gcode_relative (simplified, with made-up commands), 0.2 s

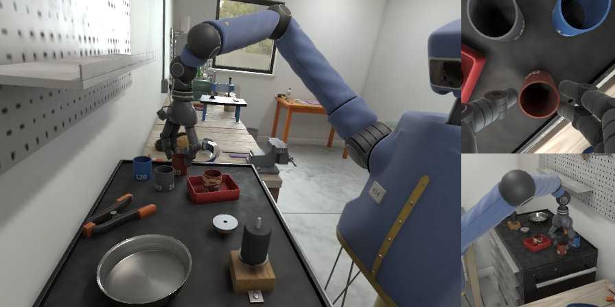R 706 -253 61, 0 0 -100, 64 -77 0, 52, tips 0 -38 176, 15 36 178, -15 36 178. Camera 685 535 385, -16 -92 -36, -99 13 10

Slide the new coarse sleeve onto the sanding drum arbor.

G91 G1 X-0.3 Y-0.5 Z-0.4 A0.0 B0.0 C0.0 S42.7
M100 (thumb) 0.0 3.9 0.1
M100 (index) 0.0 -3.8 0.0
M100 (middle) 0.0 -4.2 0.0
